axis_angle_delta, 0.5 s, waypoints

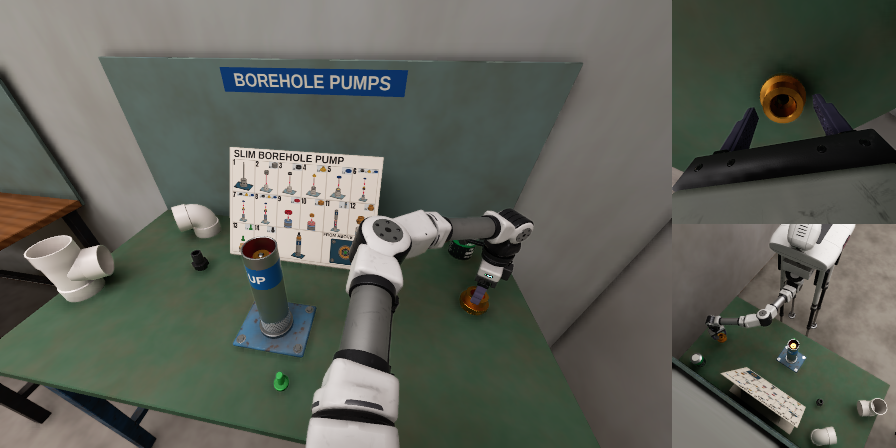R 767 -353 72, 1 0 -100, 87 -50 1, 77. Base. Head 5 36. Camera 257 8 647, 81 7 -59, 9 -100 0

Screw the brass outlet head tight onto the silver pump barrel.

position: 0.0 0.0 -2.6
base: 0.0 0.0 0.0
